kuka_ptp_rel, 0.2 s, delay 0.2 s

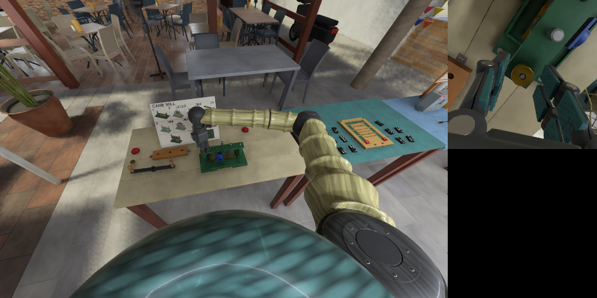R joints 71 36 96 103 73 89 143, 711 -73 151, 0 -1 -100, -97 -24 0, 44. Torso joints 800. Base. Head -17 51. Camera 123 -23 843, 60 -18 -78, -29 -96 0

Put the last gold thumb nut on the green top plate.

PTP_REL {A1 0.14, A2 0.03, A3 0.04, A4 0.01, A5 0.14, A6 0.08, A7 -0.03}
